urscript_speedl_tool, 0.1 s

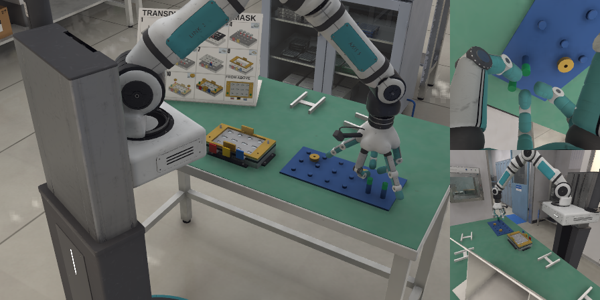R 366 850 1155, 0 100 0, 78 0 63, 24, tips 0 -20 132, 113 -37 129, 12 16 132, -12 16 132, -112 -37 130. Base. Camera 919, 0 56 83, 100 1 0

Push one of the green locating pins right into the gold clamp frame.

speedl(in_tool([0.003, -0.001, 0.040, 0.00, 0.00, 0.00]), a=5)
rq_move(216)
set_thumb([0.000, 0.000, 0.000])
set_index([0.000, 0.000, 0.000])
set_middle([0.000, 0.000, 0.000])
set_ring([0.000, 0.000, 0.000])
set_little([0.000, 0.000, 0.000])
set_base([0.000, 0.000, 0.00])
